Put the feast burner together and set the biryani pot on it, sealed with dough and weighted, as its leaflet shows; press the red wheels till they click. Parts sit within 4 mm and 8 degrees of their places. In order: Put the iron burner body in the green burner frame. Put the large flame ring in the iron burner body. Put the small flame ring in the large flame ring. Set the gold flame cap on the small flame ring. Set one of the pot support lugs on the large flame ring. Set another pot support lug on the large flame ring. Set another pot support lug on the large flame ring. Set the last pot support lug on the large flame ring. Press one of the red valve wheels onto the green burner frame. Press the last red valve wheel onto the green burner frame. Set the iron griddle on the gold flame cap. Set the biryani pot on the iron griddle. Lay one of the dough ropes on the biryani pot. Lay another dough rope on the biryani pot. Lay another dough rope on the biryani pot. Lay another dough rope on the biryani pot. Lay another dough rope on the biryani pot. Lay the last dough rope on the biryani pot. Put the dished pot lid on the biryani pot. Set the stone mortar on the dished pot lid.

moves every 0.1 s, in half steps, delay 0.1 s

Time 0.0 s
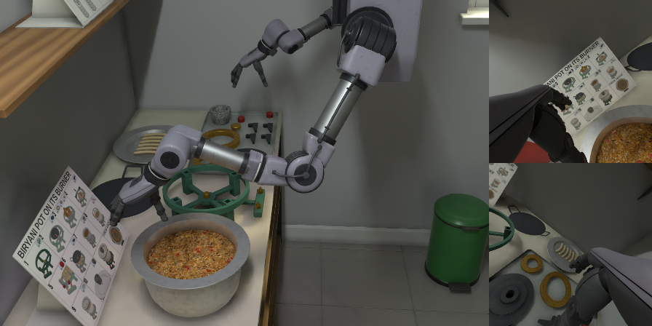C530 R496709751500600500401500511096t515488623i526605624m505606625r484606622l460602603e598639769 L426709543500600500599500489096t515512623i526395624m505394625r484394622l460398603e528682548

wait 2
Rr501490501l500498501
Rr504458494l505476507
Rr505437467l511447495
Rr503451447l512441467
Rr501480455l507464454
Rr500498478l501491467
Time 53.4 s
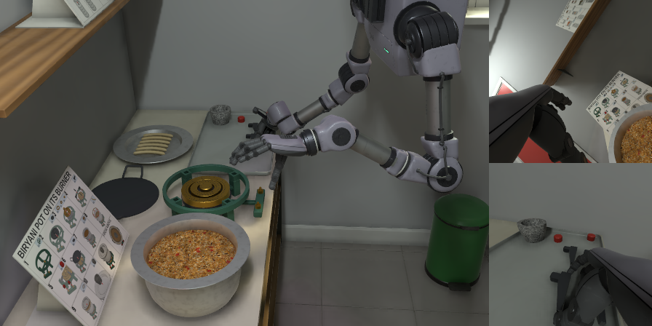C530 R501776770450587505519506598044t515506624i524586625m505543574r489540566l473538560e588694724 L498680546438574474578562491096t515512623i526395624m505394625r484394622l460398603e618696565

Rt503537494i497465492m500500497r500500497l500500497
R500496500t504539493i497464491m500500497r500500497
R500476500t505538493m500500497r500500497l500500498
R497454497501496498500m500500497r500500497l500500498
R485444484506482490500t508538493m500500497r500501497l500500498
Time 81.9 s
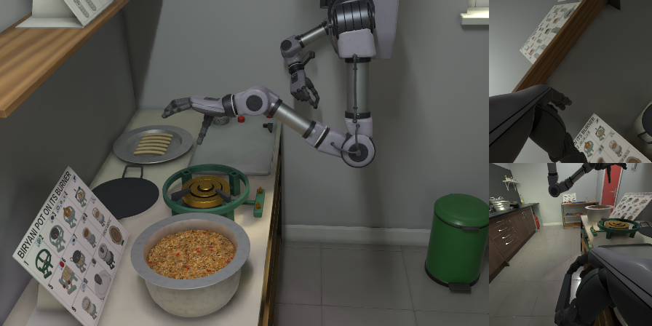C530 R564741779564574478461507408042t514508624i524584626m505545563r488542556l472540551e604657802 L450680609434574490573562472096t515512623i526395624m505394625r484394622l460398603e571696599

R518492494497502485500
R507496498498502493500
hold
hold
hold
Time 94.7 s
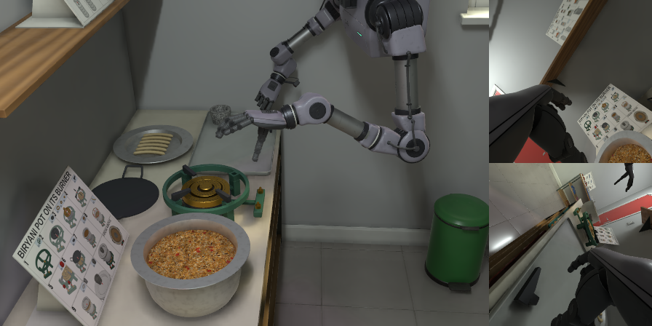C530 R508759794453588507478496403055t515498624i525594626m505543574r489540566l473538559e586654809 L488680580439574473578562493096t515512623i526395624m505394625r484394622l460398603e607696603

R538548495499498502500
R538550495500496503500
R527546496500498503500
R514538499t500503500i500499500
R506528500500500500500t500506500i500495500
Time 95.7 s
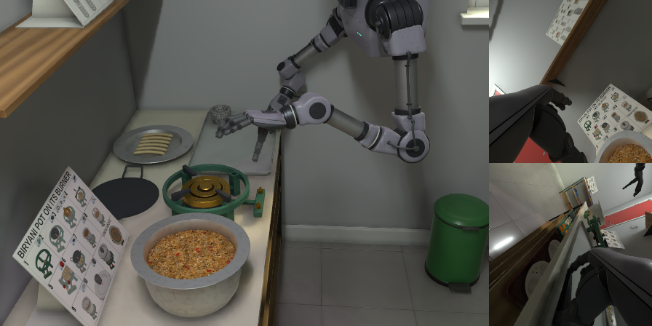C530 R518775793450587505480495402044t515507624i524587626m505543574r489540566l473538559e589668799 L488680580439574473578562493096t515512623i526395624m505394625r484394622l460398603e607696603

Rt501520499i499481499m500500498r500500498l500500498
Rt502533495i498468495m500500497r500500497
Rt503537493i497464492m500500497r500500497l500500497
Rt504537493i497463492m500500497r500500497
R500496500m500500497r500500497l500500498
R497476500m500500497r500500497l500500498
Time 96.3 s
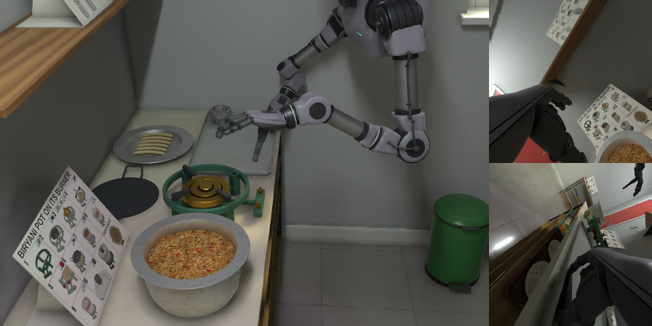C530 R518775793450587505480494402041t512509624i524585626m505543570r489540562l473538556e589668799 L488680580439574473578562493096t515512623i526395624m505394625r484394622l460398603e607696603

R495454496498500499500t506537492m500500497r500501497l500500498
R486442480494500492500
R475444455490502484500t507537492m500500497r500501497l500501498
R466462437488504477500
R464474425485504471500
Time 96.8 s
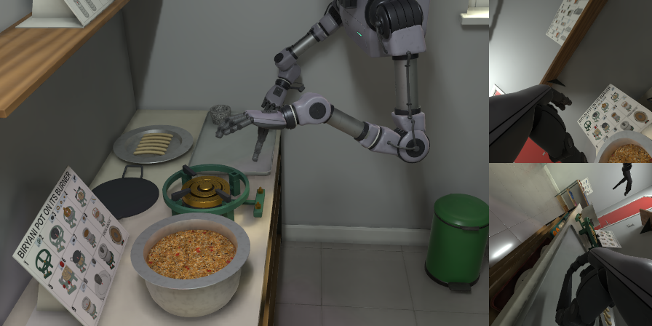C530 R514763787458591501478491403041t513509624i524586626m505543565r488542557l473538553e589659805 L488680580439574473578562493096t515512623i526395624m505394625r484394622l460398603e607696603

R462480418485508469500m500501498r500501499l500501498
R459482413487512466500
R458484407487514463500
R455482396487518460500
R456480392488520458500
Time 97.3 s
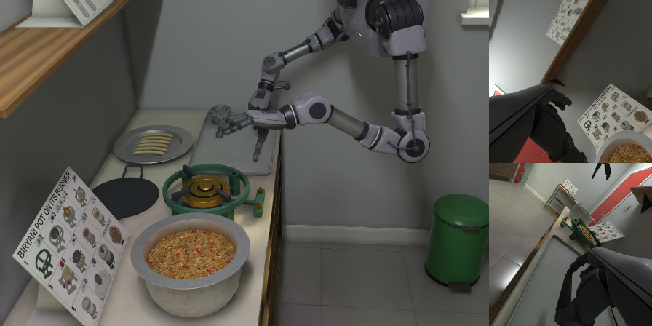C530 R505758763489599491466487407041t514509624i524586626m505544563r488543556l472539551e586672796 L488680580439574473578562493096t515512623i526395624m505394625r484394622l460398603e607696603

R456480392488522458500
R459480394487522460500
R460478393484522460500
R460476390484522460500
R460478390483520462500
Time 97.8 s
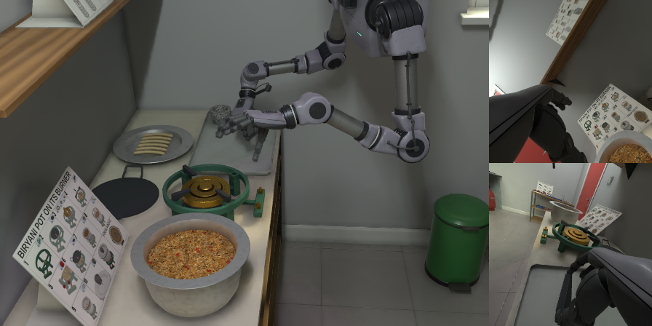C530 R493752729526593475442494418041t514509624i524586626m505544563r488543556l472539551e571692766 L488680580439574473578562493096t515512623i526395624m505394625r484394622l460398603e607696603

R461478391481520463500
R463478392480520465500
R463478392480520468500t508537492m500501500l500501500
R463478392480520468500
R463480392479520469500
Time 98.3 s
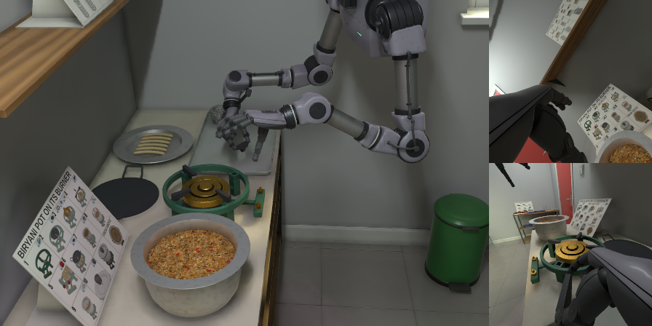C530 R485746702546576454429501430042t515509624i524586626m505545563r488543556l472540551e559696747 L488680580439574473578562493096t515512623i526395624m505394625r484394622l460398603e607696603

R465482396479518472500
R468488399481518473500
R473498411483516477500
R482516438487510484500
R490530465494506492500
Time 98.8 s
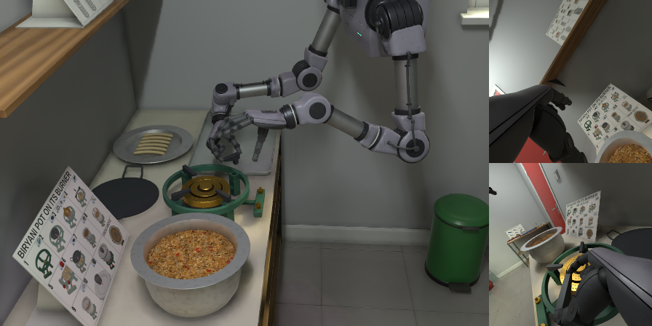C530 R477743674554552435420509441042t516509624i524586626m505545563r488543556l472540551e547693730 L488680580439574473578562493096t515512623i526395624m505394625r484394622l460398603e607696603

R495528488
R498518499500502500500
R499506502t505537492
hold
hold
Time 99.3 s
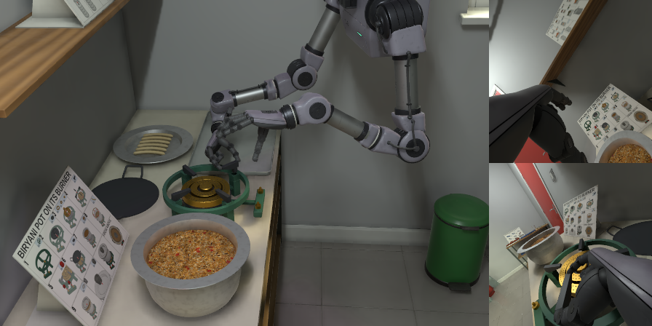C530 R475748671554550433419510442042t515509624i524586626m505545563r488543556l472540551e543691727 L488680580439574473578562493096t515512623i526395624m505394625r484394622l460398603e607696603

hold
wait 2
R497504500500502497500
R494508500
R494510500
R500510500
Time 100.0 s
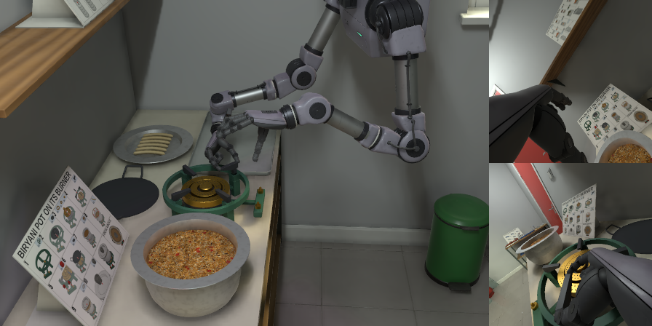C530 R475749671554550432419510443042t515509624i524586626m505545563r488543556l472540551e542691727 L488680580439574473578562493096t515512623i526395624m505394625r484394622l460398603e607696603

R500510500
R500510500
R497510500
R500510500
R500510500
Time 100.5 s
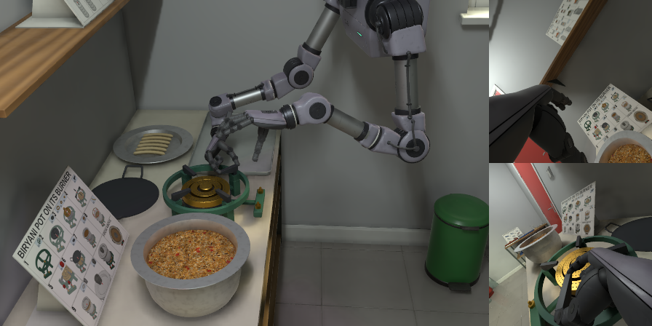C530 R475752672554550432419510443042t515509624i524586626m505545563r488543556l472540551e539690726 L488680580439574473578562493096t515512623i526395624m505394625r484394622l460398603e607696603

R500510500
R500508500
hold
hold
R500498500t505534493i497467493
R500496500t502516499i498485499
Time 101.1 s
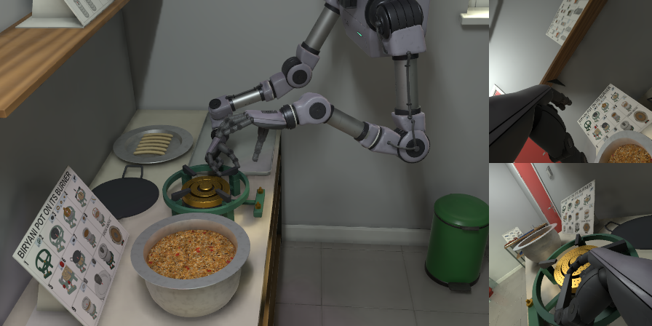C530 R475754671554550432419510443042t515509624i524586626m505545563r488543556l472540551e538689726 L488680580439574473578562493096t515512623i526395624m505394625r484394622l460398603e607696603

Rt500499500i500500501
R500494500i500501500
R498474499
R498454499t501500500i500500499
R500454500t500496500i500503500m500499503r500499503l500499502
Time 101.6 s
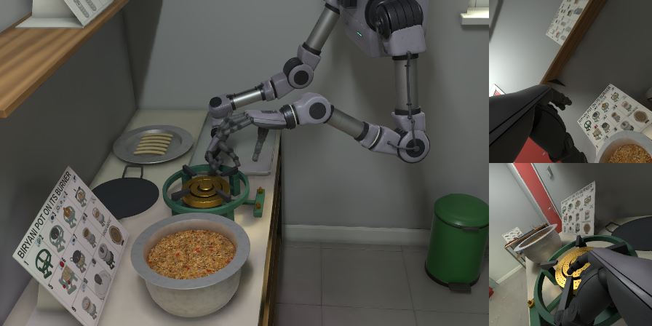C530 R475751671554550432419510443044t515507624i524587626m505545563r488543556l472540551e540690726 L488680580439574473578562493096t515512623i526395624m505394625r484394622l460398603e607696603

R502464501t500493500i500507500m500498507r500498506l500499504
R502480501t500492500i501507500m500498507r500497507l500499504
R500494500i500504500m500500506r500499506l500499505
Ri500501500m500500504r500500504l500499504
Rm500500503l500499503
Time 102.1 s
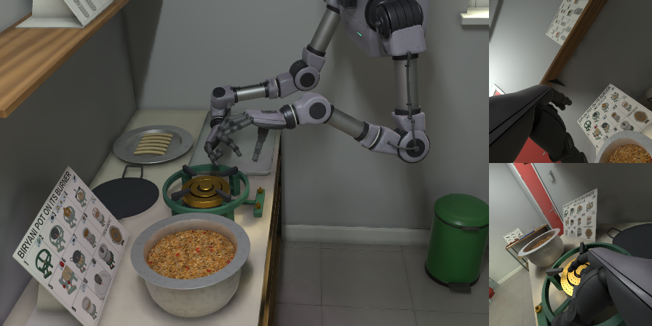C530 R475743671554550432419511443055t515499624i525594626m505543571r489540564l473539557e544692727 L488680580439574473578562493096t515512623i526395624m505394625r484394622l460398603e607696603

Rm500500502l500499502
Rt500499500i500501500m500500505r500500501
Rt500496500i501505500m500505523
Rt500492500i501507500m500528544
Rt501491499i501507499m500552543
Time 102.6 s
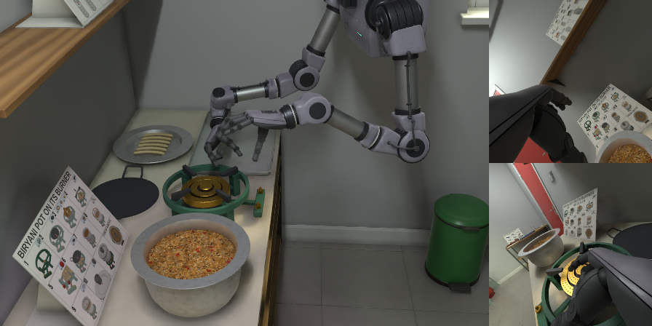C530 R475743671554550432419510443061t515496624i525598626m505545590r489540566l473537559e544692727 L488680580439574473578562493096t515512623i526395624m505394625r484394622l460398603e607696603

Ri501506499m500554525
Rt500497499m500533506
Rm500516500
hold
Rm500503500
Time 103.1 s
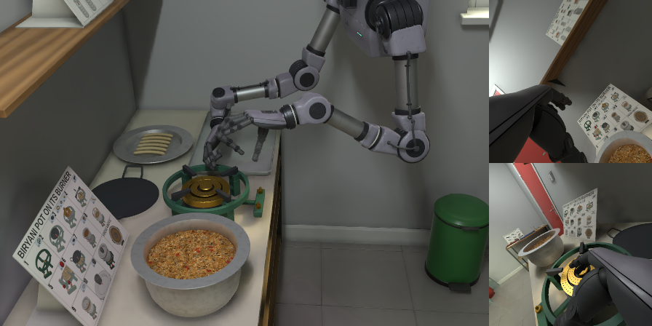C530 R475743671554550432419510443096t515488623i526606624m505605626r489540566l473537559e544692727 L488680580439574473578562493096t515512623i526395624m505394625r484394622l460398603e607696603

hold
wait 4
R499474502
R499452507501502498500t500506501i500495501m500498499
R503454539511508493500t500510502i499492501m500495500
R505470575522516487500t500512501i499490501m500492500
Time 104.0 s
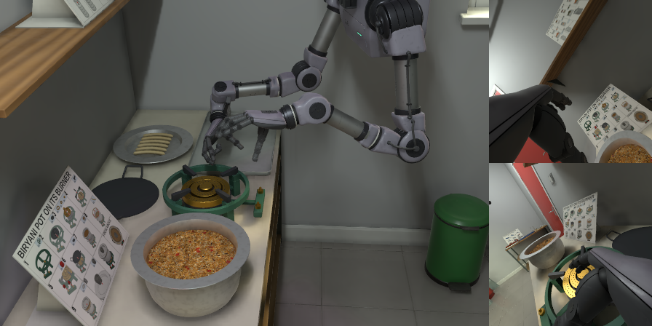C530 R475737673554550432418512444096t515491624i526602625m505605625r489540566l473537559e547693727 L488680580439574473578562493096t515512623i526395624m505394625r484394622l460398603e607696603

R504494603528522482500t500511500i499490500m500490500
R504514616531526479500t500511500i499490500m500489500
R508524620531528479500t500510500i499490500m500490500
R511528620531528482500t500507500i499490500m500490500
R511530617533528483500t500506500i499490500m500490500
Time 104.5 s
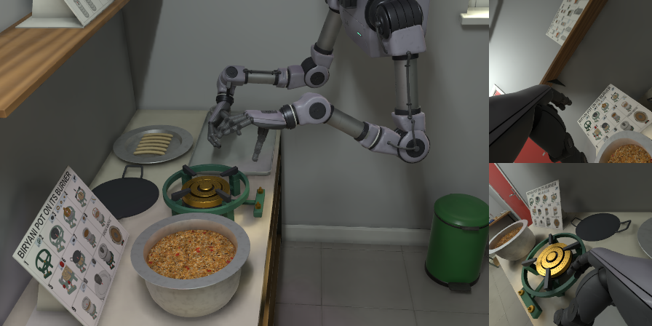C530 R476738702548560435412539471063t515509625i524585626m505589625r489540566l473537559e556696742 L488680580439574473578562493096t515512623i526395624m505394625r484394622l460398603e607696602

R509528616531528485500t500504500i500496500m500489500
R512528615530530486500t500503500i500496500m500495500
R515528618532530487500t500503500i500498500m500496500
R518528615532530487500t500502500
R518526615532532490500t500512499i500494499m500493499r500500498l500500498
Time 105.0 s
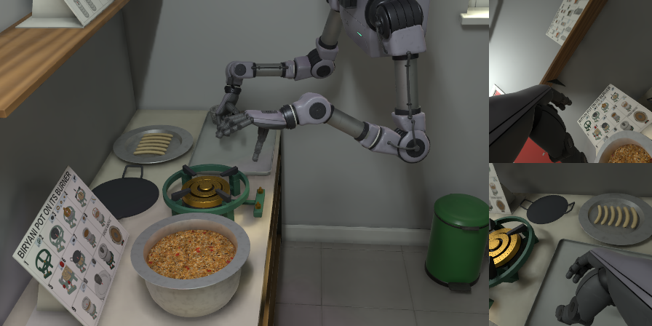C530 R480747738539573444417554514047t515515624i523577626m505577625r489540566l473537559e564693762 L488680580439574473578562493096t515512623i526395624m505394625r484394622l460398603e607696602

R521526617532532493500t500502500i500499500m500499500r500499500l500500501
R524524614532532493500i500501500m500501500r500500501l500500501
R525524616532534496500r500500501l500500501
R528524615533534499500
R529524614534532500500
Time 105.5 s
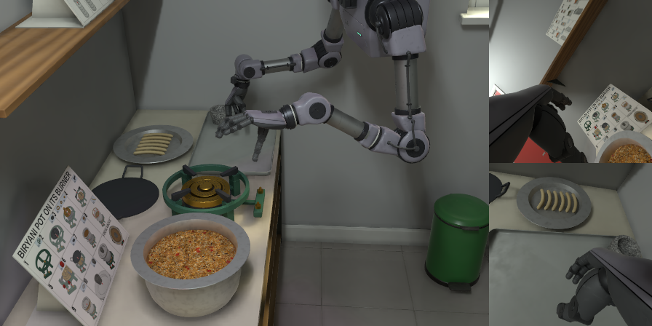C530 R486755771527586457431548554044t515517624i523576625m505576625r489540566l473537560e573688775 L488680580439574473578562493096t515512623i526395624m505394625r484394622l460398603e607696602

R529522611536534504500
R528522613538534508500
R525522616538532511500
R510518608537530513500
R498516598535526514500
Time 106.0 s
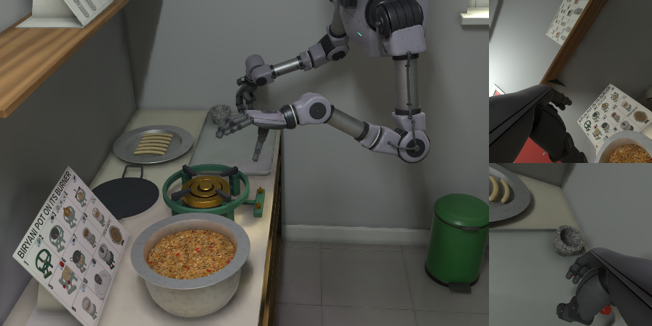C530 R492760800512597480448523582045t515517624i523576625m505577625r489540566l473537560e578685780 L488680580439574473578562493096t515512623i526395624m505394625r484394622l460398603e607696603

R492514577530518515500
R492512556524514512500
R493508533515508507500
R495504512507504504500
R497502503
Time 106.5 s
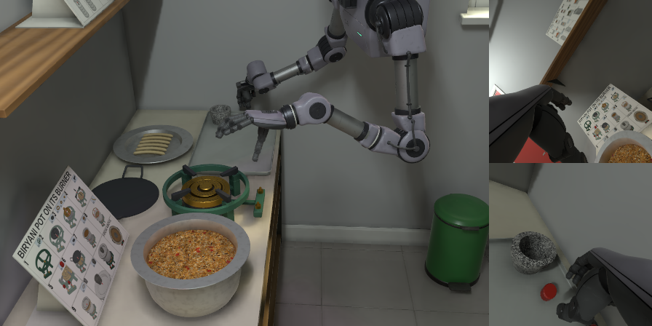C530 R490763817501600500459501591045t515517624i523576625m505577625r489540566l473537560e576686779 L488680580439574473578562493096t515512623i526395624m505394625r484394622l460398603e607696603

R499500502
R500500500
R500500500
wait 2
R487520494
R476540488497500500500
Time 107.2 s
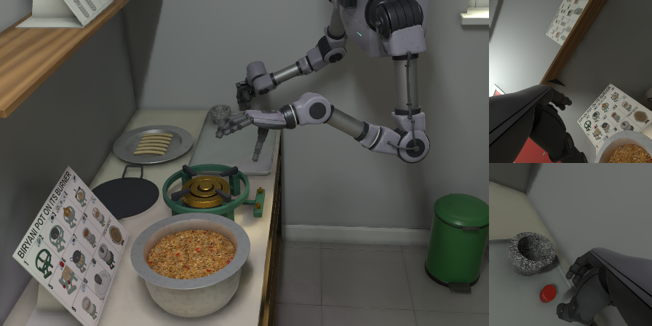C530 R490763817500600501460500591045t515517624i523576625m505577625r489540566l473537560e576686778 L488680580439574473578562493096t515512623i526395624m505394625r484394622l460398603e607696603

R478546486
R485542493t500503500i500498500m500499500
R495530496t500506500i500495500m500495500
R498518496
R500510500t500505500i500495500m500495500
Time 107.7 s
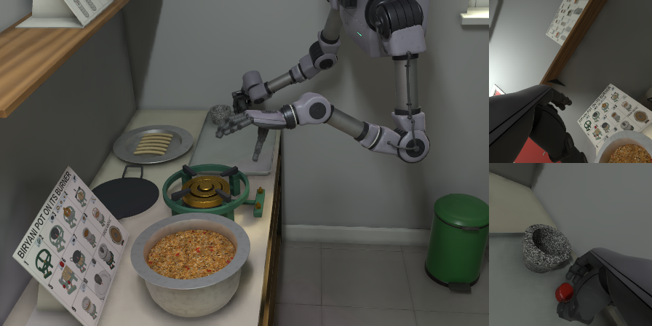C530 R485773815500600499460501591040t515520625i523574625m505575625r489540566l473537560e566690770 L488680580439574473578562493096t515512623i526395624m505394625r484394622l460398603e607696603

Rt500504500i500495500m500495500
Rt500504500i500495500m500495500
Rt500504500i500495500m500495500
Rt499500500i500499500m500495500
Rt500509498i500496499m500497499l500500499
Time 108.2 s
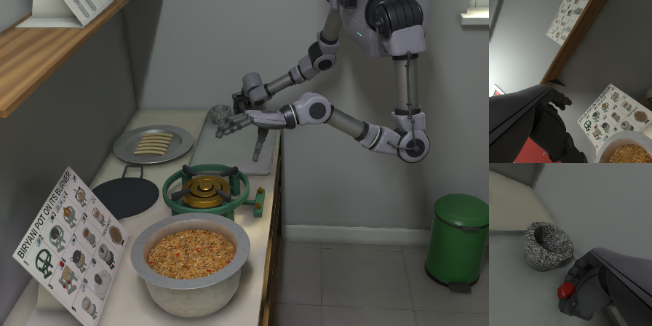C530 R485774815500600499460501591028t515525625i522567626m505567625r489540566l473537560e565690770 L488680580439574473578562493096t515512623i526395624m505394625r484394622l460398603e607696603

Rt502527491i499488496m500490495r500500497l500500498
Rt505541482i498481493m500483492l500500497
Rt506542479i498479492m500480490r500500497
Rt506541480i498478492m500479490r500500497l500500498
R500496500r500500497l500500498
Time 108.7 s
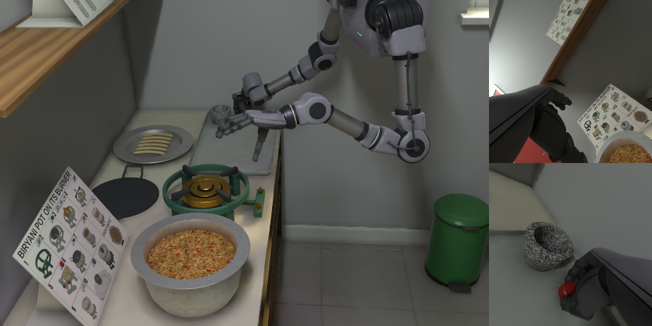C530 R485774815500600499460501591022t515529624i522566625m505566625r489540563l473537557e565690770 L488680580439574473578562493096t515512623i526395624m505394625r484394622l460398603e607696603

R500480500r500500497l500500498
R503466500r500501497l500500498
R518462491
R531466482501498498500r500501498l500501498
R537480479
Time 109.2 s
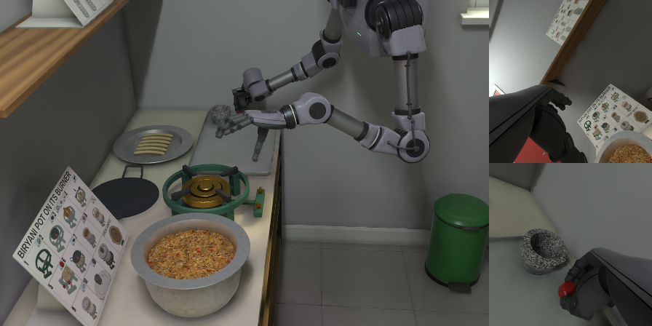C530 R486768814500600499460500591022t515529624i522566625m505566625r488541558l473537554e571689773 L488680580439574473578562493096t515512623i526395624m505394625r484394622l460398603e607696603

R534490479500500497500r500501498l500501498
R523498485
R512500492
R504500495r500501499l500501499
hold
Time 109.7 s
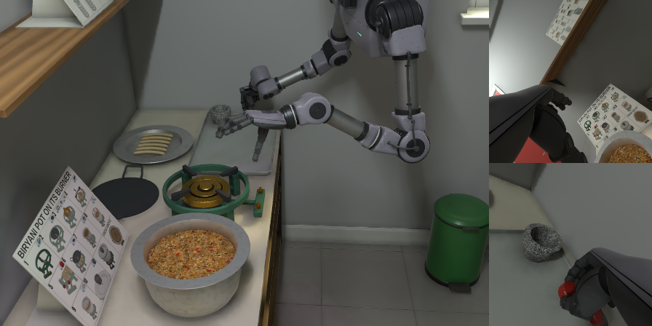C530 R494765809501600500459501591022t515529624i522566625m505566625r488542556l473539552e580688775 L488680580439574473578562493096t515512623i526395624m505394625r484394622l460398603e607696603

hold
hold
B500502504
B497509514
B493519528
B490530542
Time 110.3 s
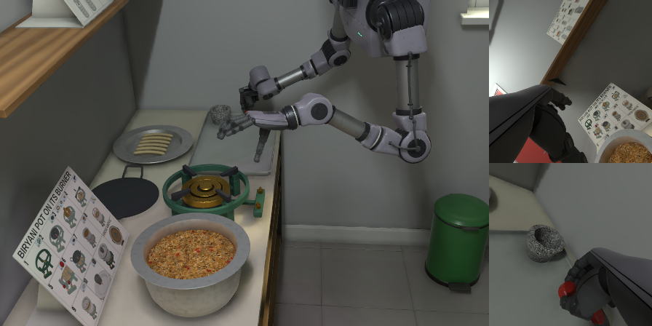C530 R491765805501600500457501590022t515529624i522566625m505566625r488543555l472540551e578688770 L492680575439574471578562495096t515512623i526395624m505394625r484394622l460398603e612696600

B487538554
B484543563
B481547570
B480549573
B481547571
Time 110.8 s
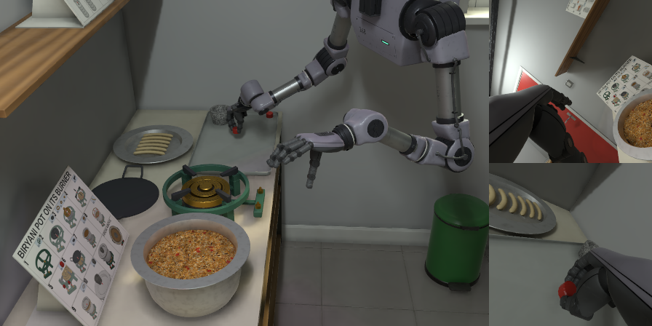C530 R480765763501600500440501580022t515529624i522566625m505566625r488543555l472540551e572689749 L526680538446574460578562511096t515512623i526395624m505394625r484394622l460398603e637696587

B483545568
B484541561
B487534551
B491525538
B494517525
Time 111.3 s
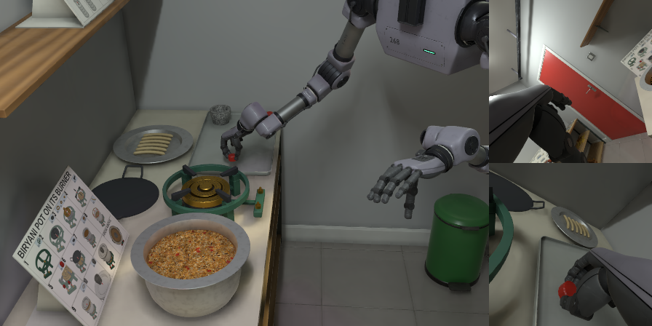C530 R478766711502600501422501563022t515529624i522566625m505566625r488543555l472540551e570689720 L577680504457574448573562529096t515512623i526395624m505394625r484394622l460398603e672696579

hold
hold
hold
hold
hold
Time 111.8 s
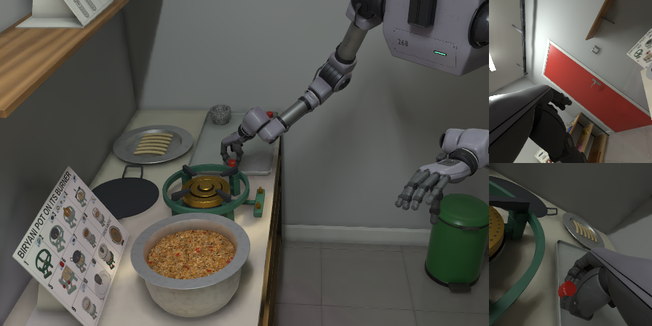C530 R478765703501600501420501560022t515529624i522566625m505566625r488543555l472540551e571689715 L586680500460574446572562532096t515512623i526395624m505394625r484394622l460398603e679696578

hold
hold
R513484485500488500500
R526468467500474500500
R539454451503460500500
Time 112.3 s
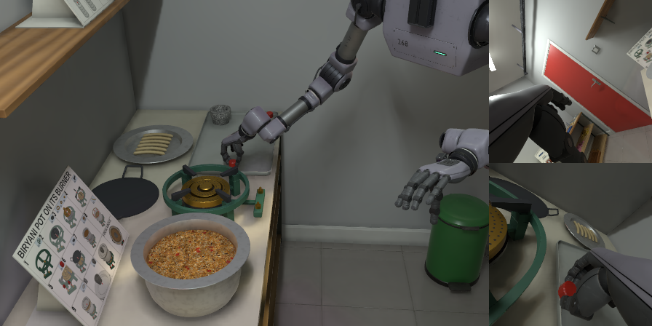C530 R480763700501600501416501554022t515529624i522566625m505566625r488543555l472540551e574688718 L586680500460574446572562532096t515512623i526395624m505394625r484394622l460398603e679696578

R547444438503450500500
R553438425500442500500
R552442421500438500500
R543452413500434500500
R533464402498434499500
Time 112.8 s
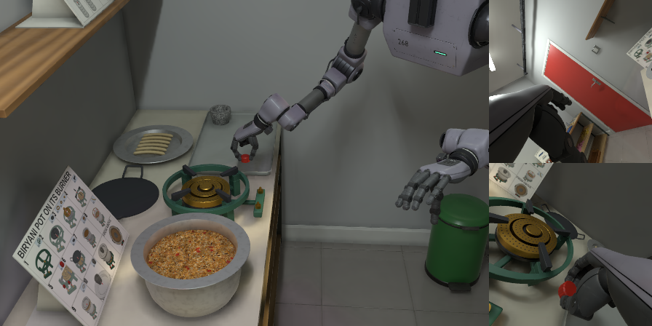C530 R493748682500600504400499506022t515529624i522566625m505566625r488543555l472540551e585685725 L586680500460574446572562532096t515512623i526395624m505394625r484394622l460398603e679696578

R523478396496434499500
R517488396496434499500
R514494399496434499500
R513500398496434499500
R511514404494438500500
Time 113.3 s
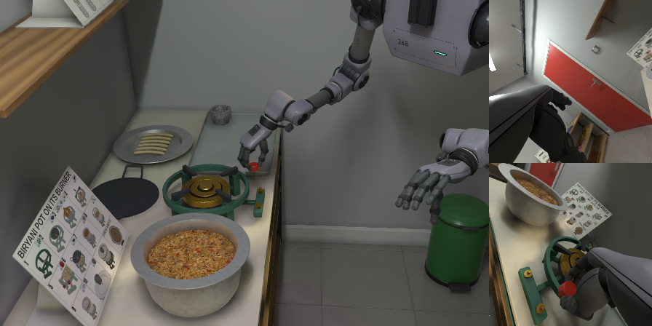C530 R499743657499600501412500452022t515529624i522566625m505566625r488543555l472540551e586690716 L586680500460574446572562532096t515512623i526395624m505394625r484394622l460398603e678696578

R509528416494444500500
R506544440497460500500
R504554467497478500500
R502558486498490499500
R500550497
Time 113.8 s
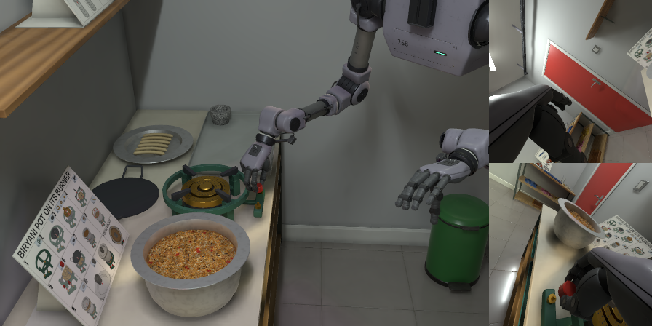C530 R501752638498600498440497420022t515529624i522566625m505566625r488543555l472540551e583696702 L586680500460574446572562532096t515512623i526395624m505394625r484394622l460398603e678696578

R498534499
R500516500
hold
Rt507539481i498477492m500478490l500501500
R500500500
